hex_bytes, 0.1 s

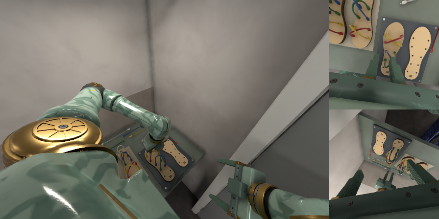R 175 402 136, -31 76 57, -37 46 -81, 100. L -60 511 307, -20 97 13, 79 8 61, 24. Base. Head 46 39. Camera 707, 0 63 78, 100 0 0

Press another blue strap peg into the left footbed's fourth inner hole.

8008008008008008001747F17D38387AD80162CC86800800800800800
